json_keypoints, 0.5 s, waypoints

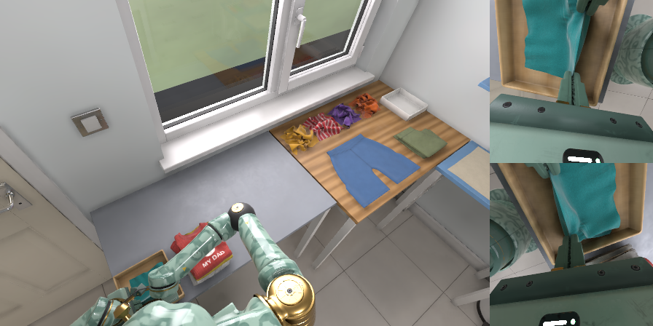R 372 -5 50, 20 5 -98, 98 -8 20, 2. L 378 99 46, 17 -24 -96, -98 7 -19, 2. Base. Camera 68 -67 1049, 48 -38 -79, -56 -83 5
{"right": {"points": [347.9, -11.1, 167.0, 361.7, -3.6, 47.5, 383.0, -5.5, 51.9]}, "left": {"points": [357.4, 128.3, 160.2, 366.8, 100.0, 43.4, 388.8, 98.4, 47.7]}, "base": [0.0, 0.0, 0.000]}

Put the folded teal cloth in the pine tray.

{"right": {"points": [351.2, -10.9, 155.8, 363.1, -3.7, 36.2, 382.7, -5.3, 39.7]}, "left": {"points": [360.5, 128.5, 149.8, 368.4, 100.1, 33.0, 388.1, 98.6, 36.5]}}
